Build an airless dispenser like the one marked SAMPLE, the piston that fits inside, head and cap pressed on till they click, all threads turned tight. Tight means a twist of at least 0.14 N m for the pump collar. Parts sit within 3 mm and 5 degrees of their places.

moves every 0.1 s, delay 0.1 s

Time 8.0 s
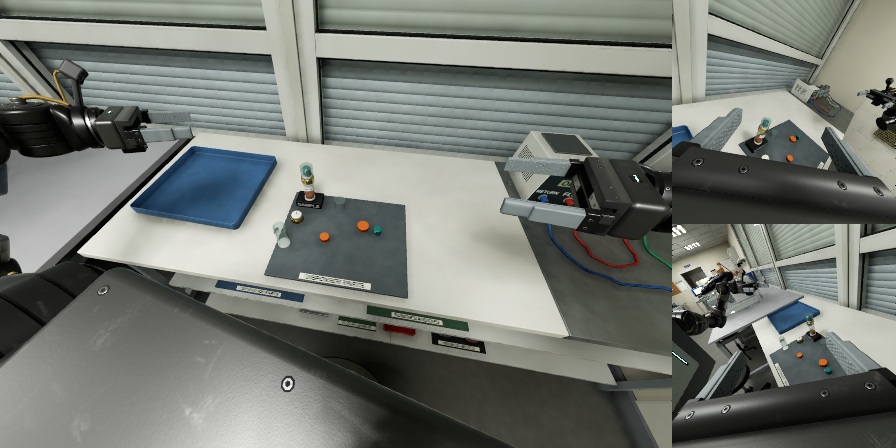C552 R562553310415522548551511586110e647581241 L427557360589518543546482413110e357584282 E521552

hold
B500500504
B500500513
B500500528
L498500499 B500500542
R498500501 B500500554
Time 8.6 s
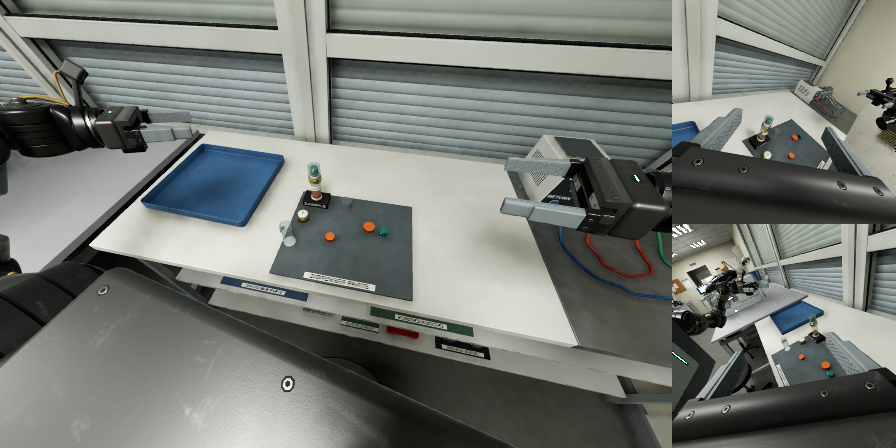C552 R562553310415522548551511586110e646582241 L427557360588518543546483413110e356584281 E521552

B500500563
L499500500 B500500572
B500500576
R499499500 B500500579
B500500578
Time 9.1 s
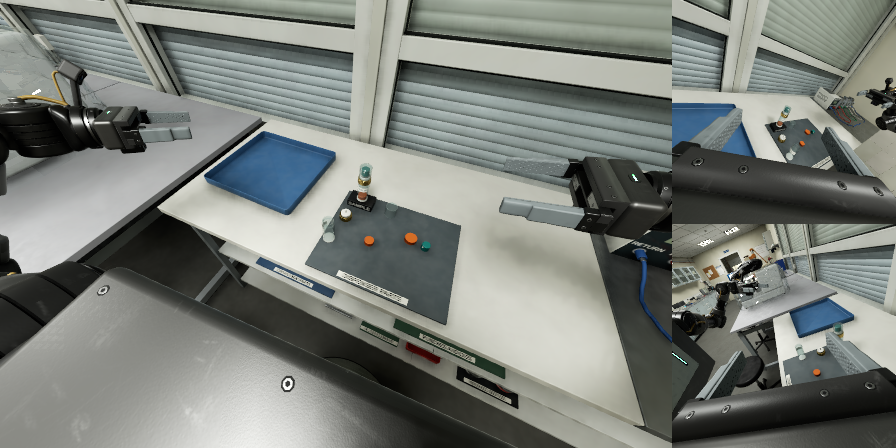C552 R562553311415522548551511586110e647582237 L426557360589518543546482413110e358584285 E521552

B500500576
R500500499 B500500570
B500500562
R501500499 B500500552
B500500539
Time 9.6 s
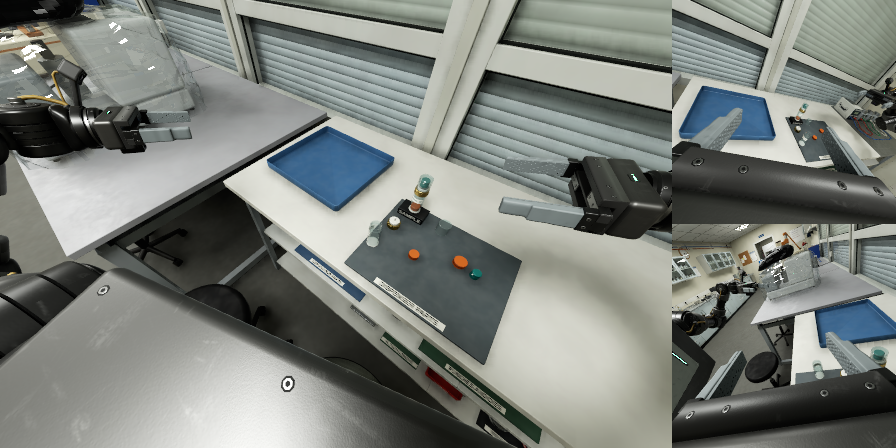C552 R562553311415522548551510586110e647581242 L426557360589518543546482413110e357584281 E521552

B500500526
R502500499 L502499500 B500500512
L503499500
R502500499
L501500500
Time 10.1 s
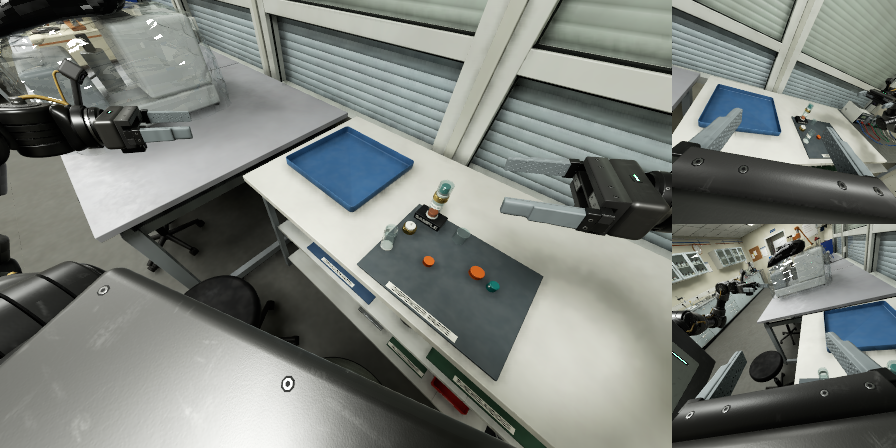C552 R562553310415522548551511586110e646581241 L427557360589518543546482413110e357584282 E521552

hold
hold
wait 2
E493500
E471501
E438501
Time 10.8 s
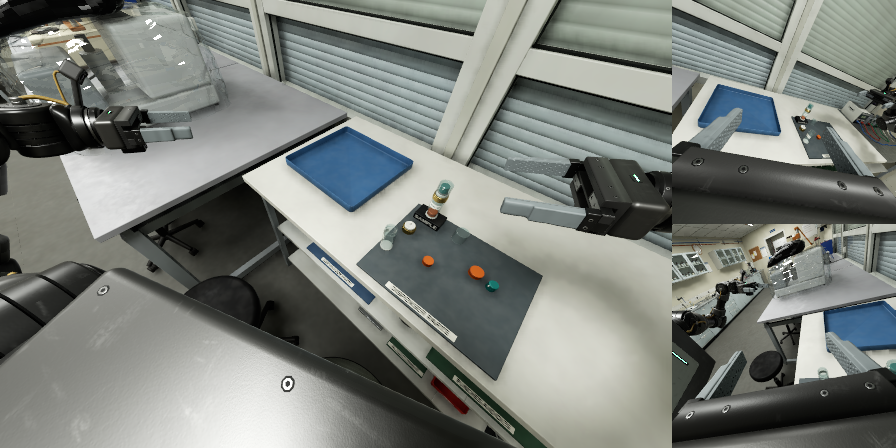C552 R562553311415522547550511586110e646581242 L426557360588518543546482413110e356584281 E521552

E405502
E382503
E377503
E391503
E423502
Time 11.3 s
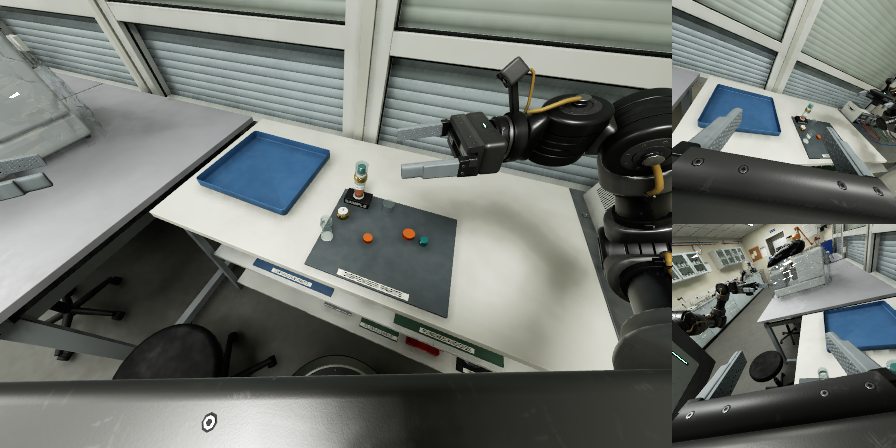C552 R520553329403522505508511599110e626581305 L377557314561518578580482442110e348584213 E495552

hold
hold
hold
hold
hold
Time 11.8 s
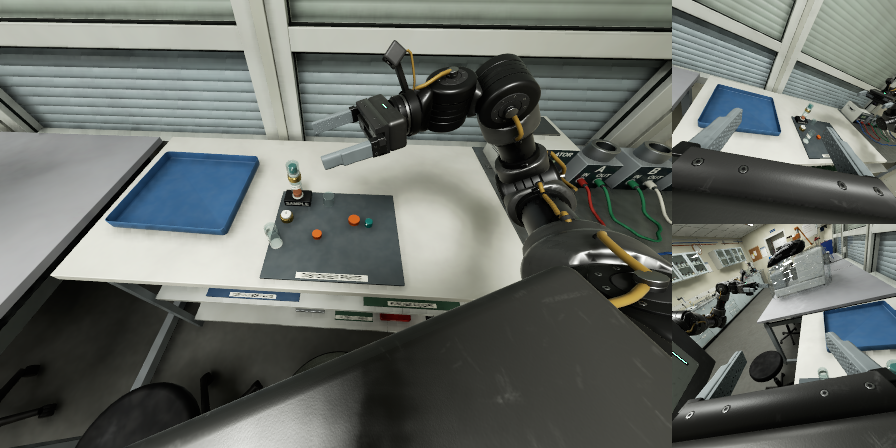C553 R493553331405522479481511598110e602581335 L359557279538518591592482465110e358584174 E480553

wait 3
L500501501500500499500
L501502503499500497500
L502503504498500495500e499504505
L502504506497499493500e499505507
L503505508497499490500e499507509
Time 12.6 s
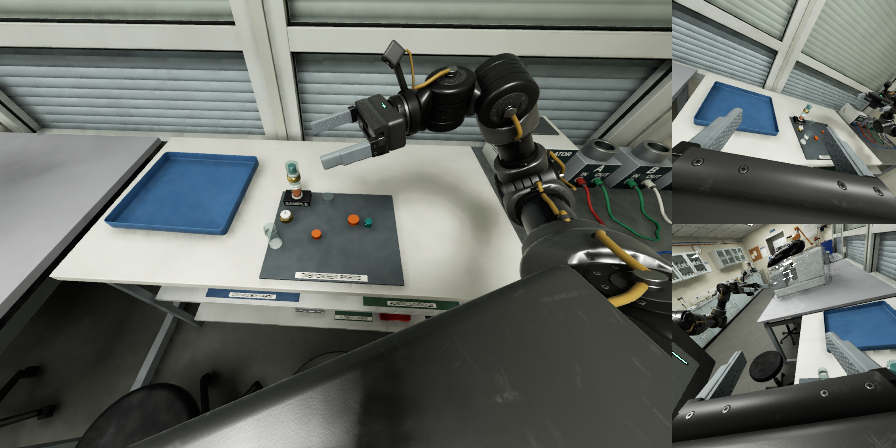C553 R493553331405522479481510598110e602581336 L359557280539518591591477466110e358584174 E480553

L504506511496499488500e499507510
L505508513495500486500e498508513
L506509515494500485500e498509515
L508509517493500483500e498510518
L510509519492500482500e497510520
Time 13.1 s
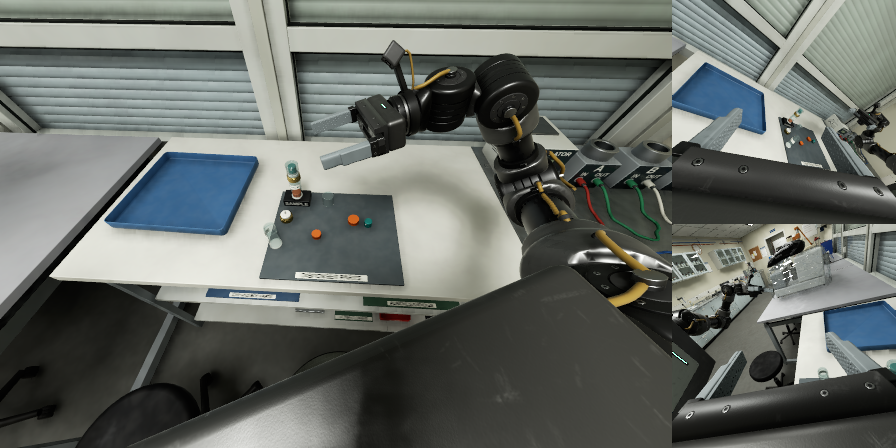C553 R493553331405522479481511598110e602581335 L362561286542516589583454469110e357588180 E480553

L513509521491500481500e497509522
L515509524490501480500e497509525
L518508526489501479500e496507528
L521510529488502479500e496508531
L525510532487502480500e497507534
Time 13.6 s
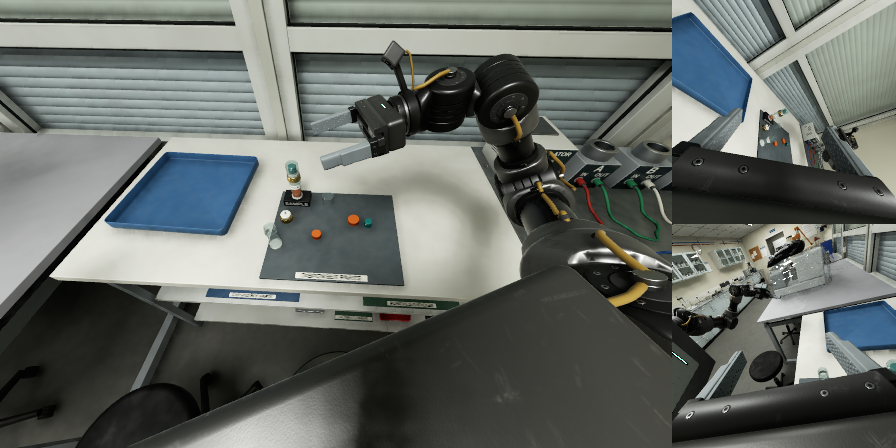C553 R493553331405522479481510598110e602581335 L369566298549516586561424479110e356592192 E480553

L529511534486502482500e498506538
L536512537486502484500e499506541
L543515539487503488500e501506545
L549515540488504492500e503505548
L555515540489504496500e505503552
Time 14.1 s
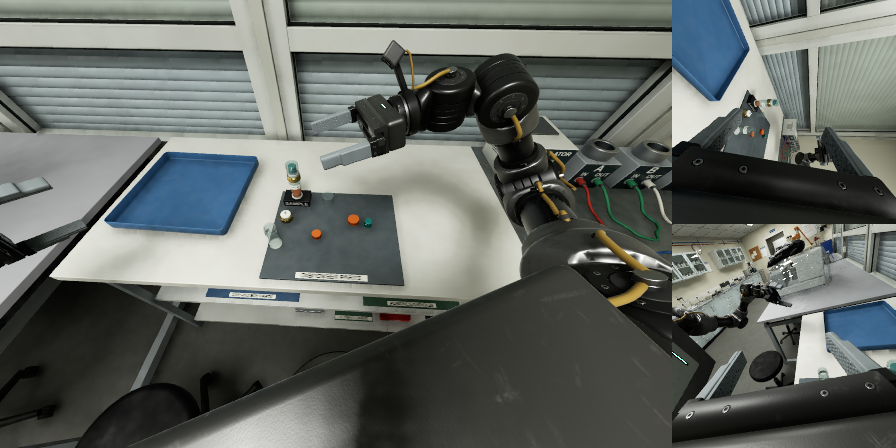C553 R493553331405522479481510598110e602581335 L389573318558522578536407499110e355596217 E480553

L561514538491505499500e506500553
L566513535493505503500e508495554
L569511532493505506500e510490556
L570509527494505508500e512485557
L570509522495506510500e513480557
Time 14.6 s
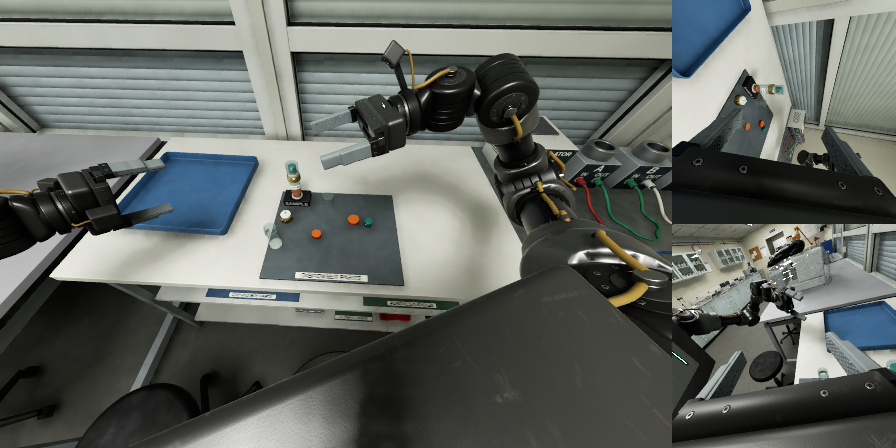C553 R493553331405522479481511598110e602581335 L418579334563534570540409508110e359595238 E480553

L568509517497505512500e515476555
L564509512499505514500e516470552
L558509507500504516500e517466549
L551510504501503517500e518462546
L545511502503503518500e521458543
